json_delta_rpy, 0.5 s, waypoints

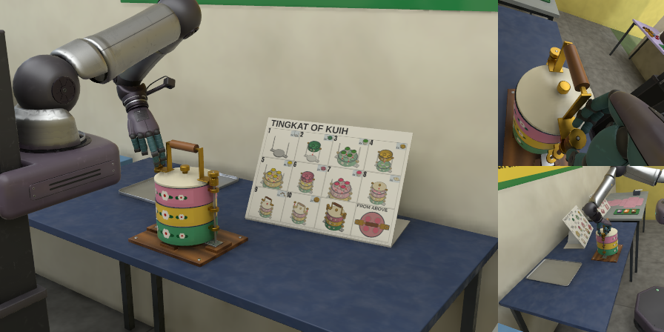R 469 155 209, 14 -10 -99, -58 -82 0, 28, tips 15 25 124, 24 69 126, 6 68 125, -10 40 63, -22 40 58. Base. Camera -583 -958 659, 75 58 -30, 61 -79 -1

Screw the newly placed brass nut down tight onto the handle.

{"arm": {"position": {"x": 0.6, "y": -0.2, "z": 0.2}, "rotation": {"roll": -0.2, "pitch": 0.0, "yaw": 0.7}, "grip": 0.20, "thumb": {"thumb_x": 0.0, "thumb_y": 4.0, "thumb_z": 0.0}, "index": {"index_x": 0.0, "index_y": -6.0, "index_z": 0.0}, "middle": {"middle_x": 0.0, "middle_y": -5.0, "middle_z": 0.0}, "ring": {"ring_x": 0.0, "ring_y": 0.0, "ring_z": 2.3}, "little": {"little_x": 0.0, "little_y": -0.1, "little_z": 1.1}}, "base": {"forward": 0.1, "left": 0.0, "turn_left": 0.0}}
